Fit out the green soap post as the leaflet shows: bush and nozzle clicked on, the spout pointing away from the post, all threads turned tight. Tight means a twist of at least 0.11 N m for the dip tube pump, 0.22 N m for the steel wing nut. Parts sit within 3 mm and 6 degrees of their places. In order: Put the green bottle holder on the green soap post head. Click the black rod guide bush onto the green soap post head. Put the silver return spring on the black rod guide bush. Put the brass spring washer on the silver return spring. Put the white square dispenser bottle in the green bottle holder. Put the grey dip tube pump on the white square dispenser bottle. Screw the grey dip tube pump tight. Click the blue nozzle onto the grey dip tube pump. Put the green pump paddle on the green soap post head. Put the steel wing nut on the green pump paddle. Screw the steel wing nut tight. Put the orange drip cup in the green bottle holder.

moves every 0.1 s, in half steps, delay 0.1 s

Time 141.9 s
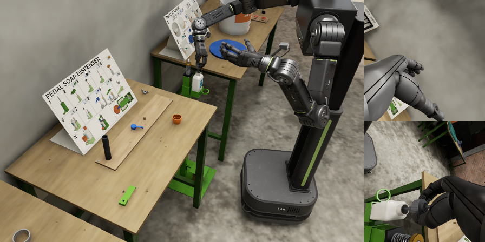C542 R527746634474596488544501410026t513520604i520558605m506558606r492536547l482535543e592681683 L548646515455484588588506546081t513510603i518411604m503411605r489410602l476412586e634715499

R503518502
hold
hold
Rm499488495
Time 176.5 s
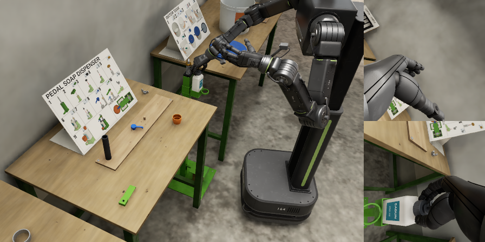C542 R527757633492596527405501468025t508519604i520556605m506558605r492535549l482534543e603696684 L548646514455484588588506546081t513510603i518411604m503411605r489410602l476412586e634715500

hold
R503498504t511523493r500501499l500501499
R503498504500504500500
R501498503500516500500
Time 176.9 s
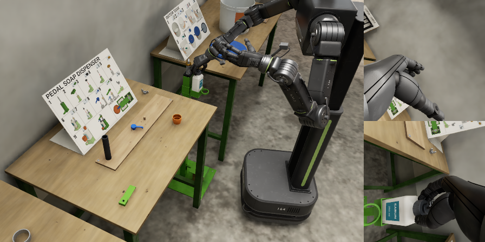C542 R527757633493596528404501472025t509520604i521556605m506559605r492536547l482535543e602697683 L548646515455484588588506546081t513510603i518411604m503411605r489410602l476412586e634715500

R501498503500530500500t512523492
R501498503502528501500
hold
R503500504
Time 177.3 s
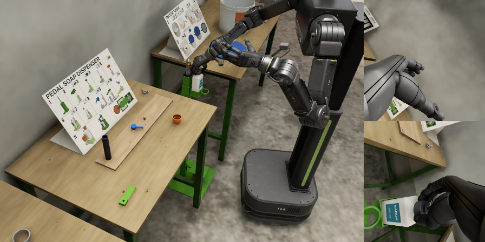C542 R527756633496596528401500484024t513521604i521555605m506560605r492536547l482535542e602698681 L548646514455484588588506546081t513510603i518411604m503411605r489410602l476412586e634715500

R503500504500504500500t508521493m499486495
hold
hold
Rt504511498i498496499m499493498
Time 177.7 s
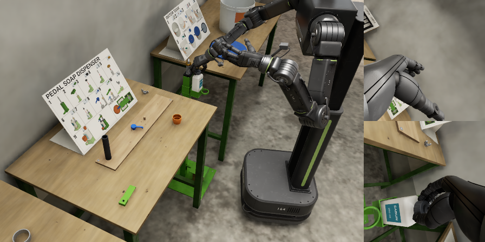C542 R527756633496596529401500486024t515521604i521555605m506560605r492536547l482535542e602698680 L548646514455484588588506546081t513510603i518411604m503411605r489410602l476412586e634715500

Rt496499500i501502500m500501500
Rt495497500i501503500m501502500
Rt497497500i501503500m501502500
Rt498497500i500503500m500502500
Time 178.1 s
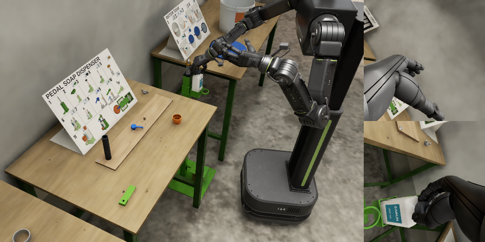C542 R527756633496596529401501486026t515520604i521556605m506561605r492536547l482535542e602698680 L548646514455484588588506546081t513510603i518411604m503411605r489410602l476412586e634715500

Rt499497500i500503500m500503500
Rt499491500i500509501m500508500r500500502l500498502
Ri499510501r500499503l500498504
Rm500504500r500498506l500499503
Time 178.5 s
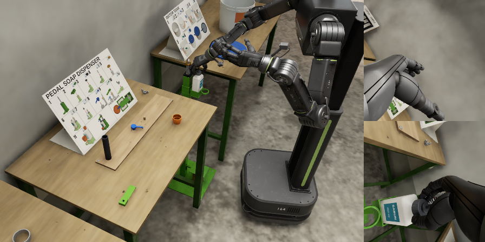C542 R527757634497596529401501486034t514516604i521560605m506565605r492536547l482535543e602699680 L548646515455484588588506546081t513510603i518411604m503411605r489410602l476412586e634715500

Rt499497500l501499505
Rr500500503
Rr500500503
hold
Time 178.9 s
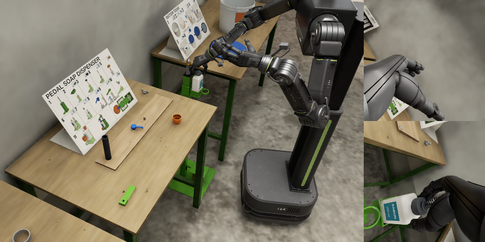C542 R527757634497596529401501486046t513510604i520568606m506569605r492534553l482533548e602699680 L548646515455484588588506546081t513510603i518411604m503411605r489410602l476412586e634715500

Rl500500501
hold
hold
hold
R503480495
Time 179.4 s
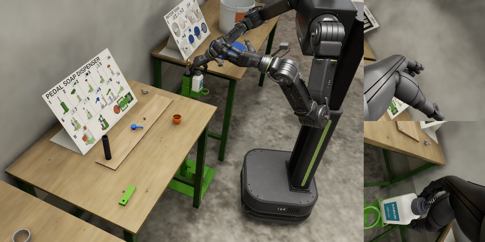C542 R527757633497596529401501486046t513509604i520568606m506569605r492534555l482532550e602699680 L548646515455484588588506546081t513510603i518411604m503411605r489410602l476412586e634715500

R504458489e488484505
R504432484500498500500e483476509
R504416484501496503500e483470514
R505402491499490513500e493470528
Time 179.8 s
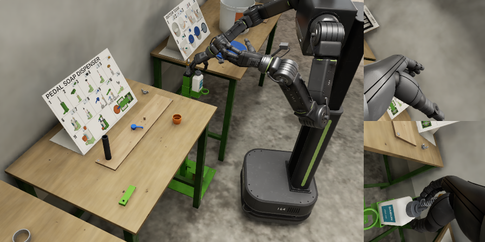C542 R528751632496596529401500486046t513509604i520568606m506569605r492534555l482532550e601697681 L548646515455484588588506546081t513510603i518411604m503411605r489410602l476412586e634715499

R507396504497484526500e509470549
R513406535496478537500
R519424565496476541500
R524452593496476541500
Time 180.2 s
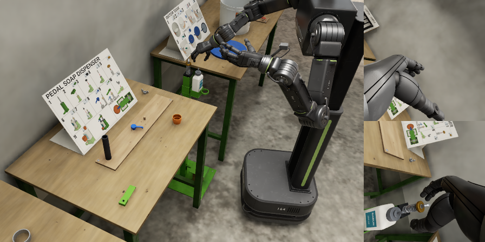C542 R528734633480594527404486477046t513509604i520568606m506569605r492534555l482532550e602692688 L548646514455484588588506546081t513510603i518411604m503411605r489410602l476412586e634715499

R526474606496478537500
R523490595498482529500
R516496573500486521500
R510500544499492513500
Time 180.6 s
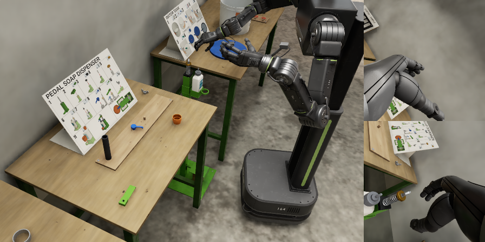C542 R531729647461589522411469467046t513509604i520568606m506569605r492534555l482532550e616688704 L548646515455484588588506546081t513510603i518411604m503411605r489410602l476412586e634715499

hold
hold
R503498504
hold
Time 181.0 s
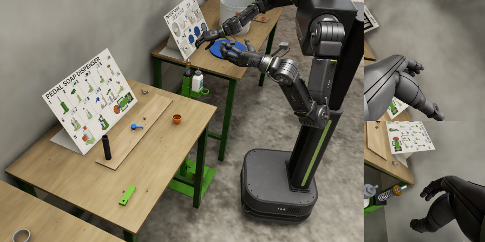C542 R531729652455587520414464464046t513509604i520568606m506569605r492534555l482532550e621687708 L548646515455484588588506546081t513510603i518411604m503411605r489410602l476412586e633715499

hold
B500503500
B501510502
B502521504
B504532506
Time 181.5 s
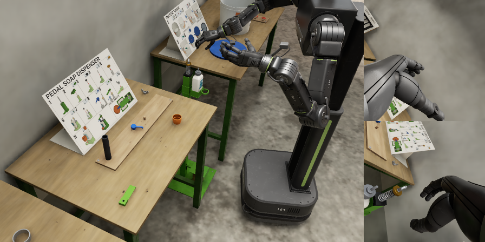C542 R531729651455587520414463464046t513509604i520568606m506569605r492534555l482532550e620687706 L548646514455484588588506546081t513510603i518411604m503411605r489410602l476412586e633715498

B505542508
B505550510
B505557511
B506561511
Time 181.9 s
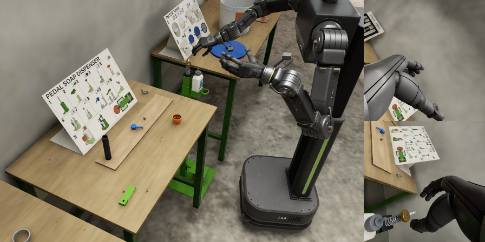C542 R526729631454587519415464462046t513509604i520568606m506569605r492534555l482532550e614687688 L546646494453484587587506548081t513510603i518411604m503411605r489410602l476412586e632715480

B507562511
B507562511
B506559511
B505555511
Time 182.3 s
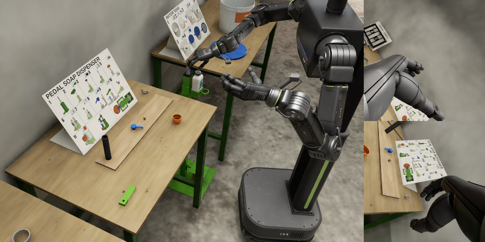C542 R519729600454587518416464459046t513509604i520568606m506569605r492534555l482532550e606687661 L544646464450484585586506551081t513510603i518411604m503411605r489410602l476412586e630715454

B505548510
B504540507
B503530505
B502519504
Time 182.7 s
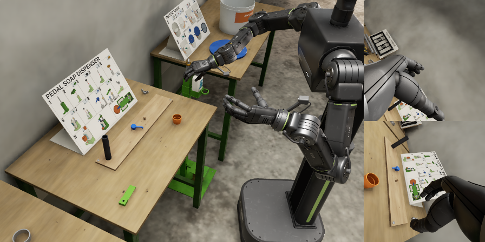C542 R515729577453587517417464457046t513509604i520568606m506569605r492534555l482532550e599687639 L543646441448484584584506554081t513510603i518411604m503411605r489410602l476412586e630715432

B502508502
B505505501
B513510503
B522518505
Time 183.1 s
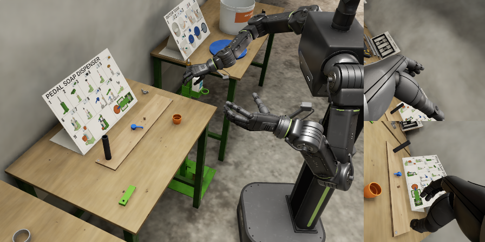C542 R513729569453587516418464457046t513509604i520568606m506569605r492534555l482532550e597687633 L543646434447484583584506554081t513510603i518411604m503411605r489410602l476412586e629715426

B531525507
B538531509
B544536511
B548539512
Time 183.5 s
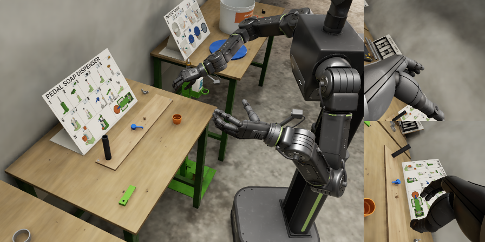C542 R503729559453587515418463455046t513509604i520568606m506569605r492534555l482532550e582687622 L535646425446484582583506556081t513510603i518411604m503411605r489410602l476412586e618715416

B551541513
B551542513
B550541512
B547538511
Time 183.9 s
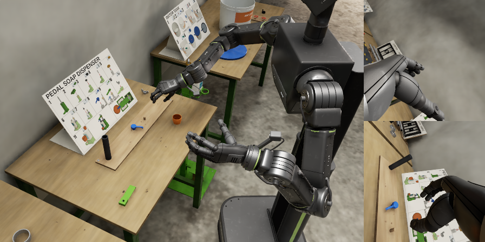C542 R480729537452587513420464452046t513509604i520568606m506569605r492534555l482532550e557687602 L516646403443484580581506559081t513510603i518411604m503411605r489410602l476412586e601715398

B543534510
B536530509
B529524507
B520516505
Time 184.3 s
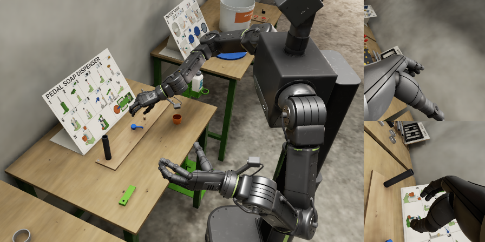C542 R458729513452587512422464449046t513509604i520568606m506569605r492534555l482532550e536687585 L499646381440484578579506561081t513510603i518411604m503411605r489410602l476412586e586715382

B511508503
hold
hold
hold
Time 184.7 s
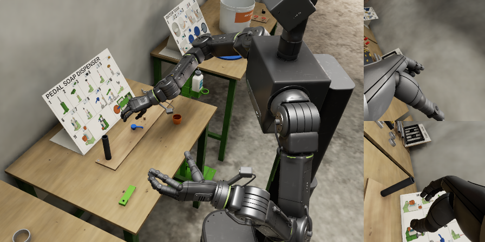C542 R452729507452587511422464449046t513509604i520568606m506569605r492534555l482532550e530687579 L495646375439484578578506562081t513510603i518411604m503411605r489410602l476412586e582715377

hold
hold
hold
hold
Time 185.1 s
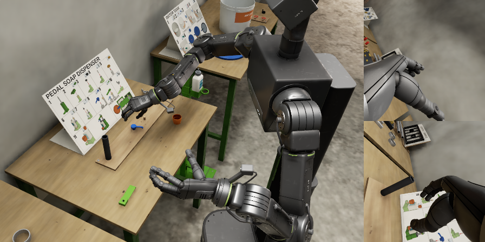C542 R453729508452587511422464449046t513509604i520568606m506569605r492534555l482532550e530687579 L495646376439484578578506562081t513510603i518411604m503411605r489410602l476412586e582715377

hold
R501504519499496493500t500504500i500498500m499497500
R497512535501492487500t500505500m499498500
R491524561501486473500t501512499i499494499m500495499r500500499l500501499
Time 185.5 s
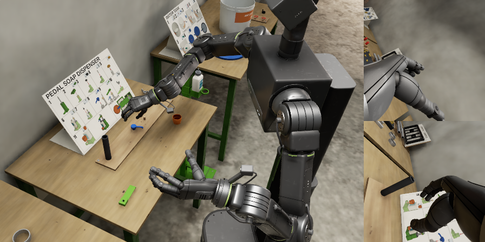C542 R453729508453587511422464448046t513510604i520568606m506568605r492534555l482532550e530687580 L495646376439484578578506562081t513510603i518411604m503411605r489410602l476412586e582715377

R488532583502482464500t500503500i500498500m500498500r500500501l500500501
R487536589503480458500t500498500i500501500m500499500l500500501
R488540587501478457500i500502501
R488550576500480459500i500501500m500501500
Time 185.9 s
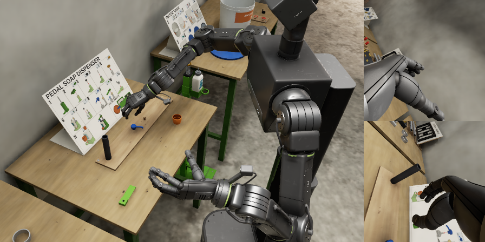C542 R451735519468594509422479441036t513516604i520565605m505565605r492534555l482533550e531679585 L495646376439484578578506562081t513510603i518411604m503411605r489410602l476412586e582715377

R488558567498482462500
R492556544499486470500
R496546523501490478500
R501528507501494487500
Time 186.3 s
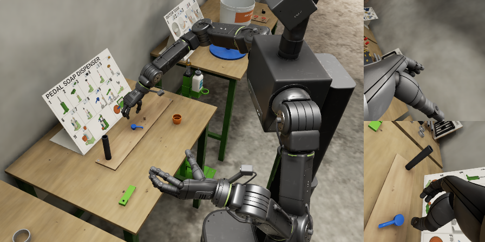C542 R450743529486599507426494433040t513513604i520566605m505566605r492534556l482533550e527673584 L495646376439484578578506562081t513510603i518411604m503411605r489410602l476412586e582715377

hold
hold
hold
hold
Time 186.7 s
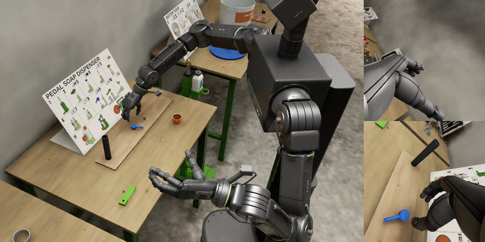C542 R450748531494600506428500431040t513513604i520566605m505566605r492534556l482533550e525673583 L495646376439484578578506562081t513510603i518411604m503411605r489410602l476412586e582715377

hold
hold
R501500498
hold
hold
R503498499
R503498499
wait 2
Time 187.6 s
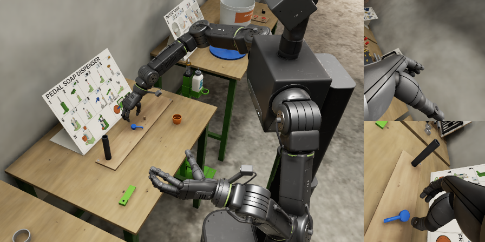C542 R450748531494600506428500431040t513513604i520566605m505566605r492534556l482533550e525673582 L495646376439484578578506562081t513510603i518411604m503411605r489410602l476412586e582715377

R503518502
R504540505
R505558507
R505566507e489528478
R502562508e489524478
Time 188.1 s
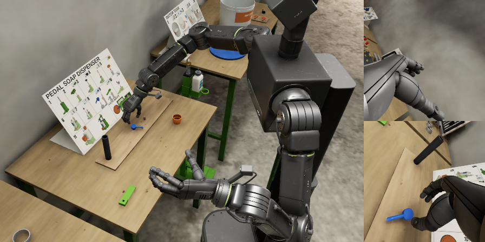C542 R450752531494600506428500431040t513513604i520566605m505566605r492534556l482533550e525676581 L495646376439484578578506562081t513510603i518411604m503411605r489410602l476412586e582715377

R502552505
R500534504
hold
hold
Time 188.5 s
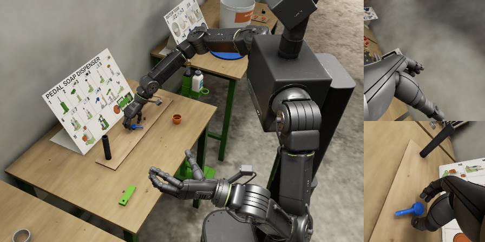C542 R450762532494600506428500430040t513513604i520566605m505566605r492534556l482533550e523679578 L495646376439484578578506562081t513510603i518411604m503411605r489410602l476412586e582715377

hold
hold
Rt500503500i500497500m500498500
Rt500505500i500495500m500495500
Ri500495500
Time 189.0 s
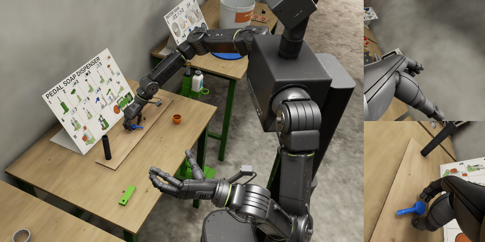C542 R450763532494600506428500431038t513514604i520564605m505565605r492534556l482533550e523680578 L495646376439484578578506562081t513510603i518411604m503411605r489410602l476412586e582715377

Rt500504500i500495500m500495500
Rt500503500i500495500m500495500
Rt500503500i500495500m500495500
Rt500503500i500495500m500495500
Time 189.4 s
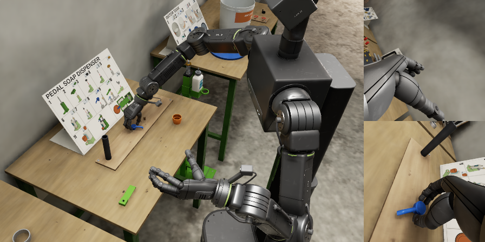C542 R450763532494600506428500431028t513518604i520559605m505559605r492534556l482533550e523680578 L495646376439484578578506562081t513510603i518411604m503411605r489410602l476412586e582715377

Rt500503500i500495500m500495500
Rt500503500i500495500m500495500
Rt500499500i500499500m500498500
Rt500505499i499497499m500498499r500500499l500500499
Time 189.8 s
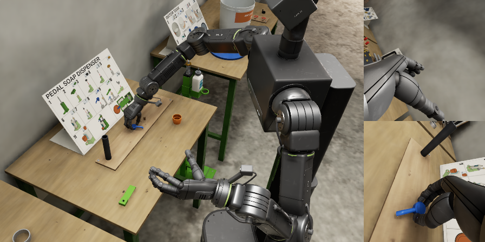C542 R450763532494600506428500431021t513520604i520554606m505554606r492534556l482533550e523680578 L495646376439484578578506562081t513510603i518411604m503411605r489410602l476412586e582715377

Rt501511498i499495498m500496498r500500497l500500498
R503496502t501516496i499492497m500494497l501500498
R503478502t501514496l501500498
R502460501501500503500t501515496i499491497m500493497r500500498l501501498
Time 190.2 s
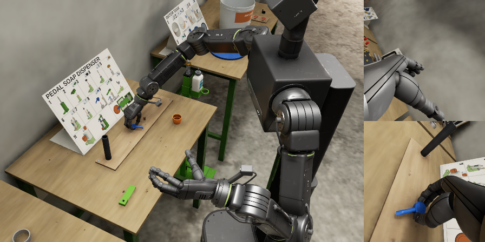C542 R450763532494600506428500431019t513522604i520553605m505553605r492534553l482533548e523680578 L495646376439484578578506562081t513510603i518411604m503411605r489410602l476412586e582715377

R502450501500500512500r500500498
R503452499501498523500r500500498l500500498
R504460500501498535500i498492498r500500498l500500498
R508468498501498544500
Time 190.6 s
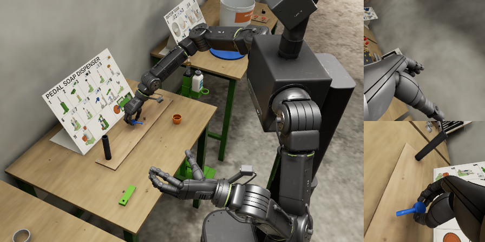C542 R450755533486599507428495430019t513522604i520553605m506553605r492534551l483533546e525677581 L495646376439484578578506562081t513510603i518411604m503411605r489410602l476412586e582715377

R511472497502498547500r499500498l500500498
R511474497502498545500
R509478500502498538500r500501498l500501498
R506484501501498528500
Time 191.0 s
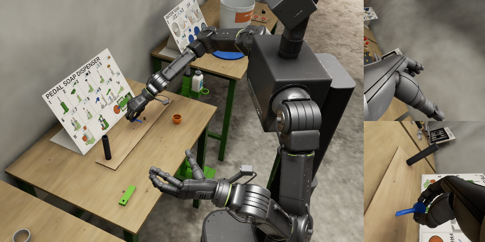C542 R450751532463592508433479429019t513522604i520553605m506553605r492534549l482533544e534682586 L495646376439484578578506562081t513510603i518411604m503411605r489410602l476412586e582715377

hold
hold
Rm499493498r499501499l500501500
hold
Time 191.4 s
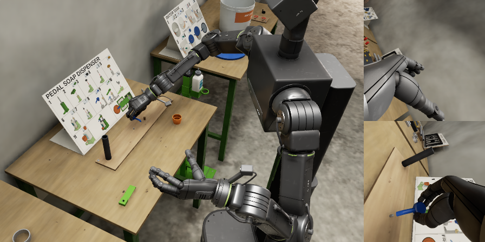C542 R450749532454589508435473429019t513522604i520553605m506553605r492535548l482534543e540686586 L495646376439484578578506562081t513510603i518411604m503411605r489410602l476412586e582715377

hold
B499499497
B497496487
R503498502 B493492472
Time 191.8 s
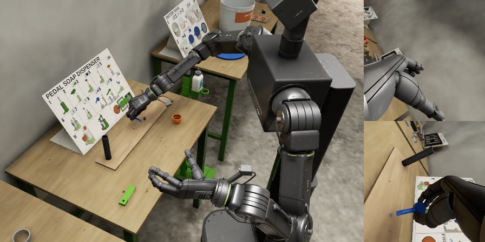C542 R450749533454589508435473429019t513522604i520553605m505553605r491536547l482535543e540686587 L495646376439484578578506562081t513510603i518411604m503411605r489410602l476412586e582715377

B489489457
B486486446
B484483436
B482481430
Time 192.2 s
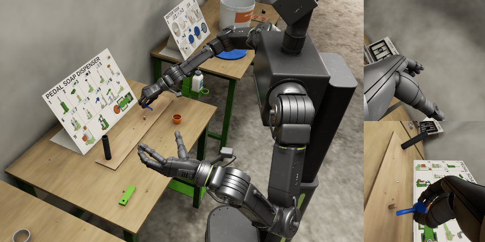C542 R465749558456589514426473439019t513522604i520553605m505553605r491536547l482535543e558686597 L487646396451484586586506551081t513510603i518411604m503411605r489410602l476412586e575715384

B481480426
B481480426
B481481429
B483483435
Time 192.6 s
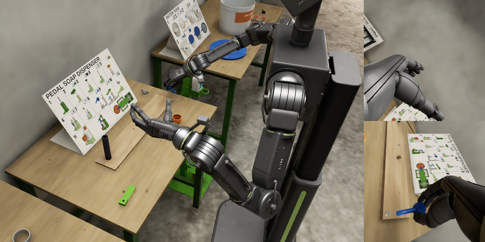C542 R493749593460589523414473456019t513522604i520553605m505553605r491536547l482535543e592686611 L480646431471484594595506531081t513510603i518411604m503411605r489410602l476412586e563715399

B486485444
B489488457
B492492471
B496496485
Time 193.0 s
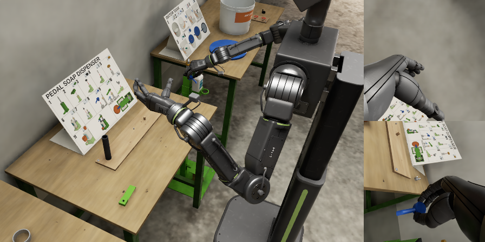C542 R518749613464589529409473470019t513522604i520553605m505553605r491536547l482535543e621686616 L481646455485484598599506516081t513510603i518411604m503411605r489410602l476412586e557715412

hold
hold
hold
hold
